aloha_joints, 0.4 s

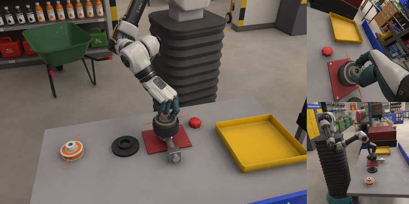R joints 13 36 101 55 -79 -26, 482 -346 121, 0 0 -100, 81 58 0, 25, tips 15 25 124, 24 64 125, 6 65 125, -10 43 55, -22 42 51. Torso joints 453. Base. Camera 1110 -629 638, -77 29 -56, 38 93 -3
[0.231, 0.631, 1.770, 0.965, -1.380, -0.462, 0.26, 0.015, 0.025, 0.124, 0.024, 0.064, 0.125, 0.006, 0.065, 0.125, -0.010, 0.043, 0.055, -0.022, 0.042, 0.051, 0.453, 0.000, 0.000, 0.000]

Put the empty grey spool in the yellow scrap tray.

[0.342, 0.579, 1.844, 0.919, -1.538, -0.372, 0.10, 0.018, 0.048, 0.117, 0.022, 0.051, 0.121, 0.006, 0.053, 0.120, -0.010, 0.044, 0.055, -0.022, 0.042, 0.051, 0.453, 0.000, 0.000, 0.000]
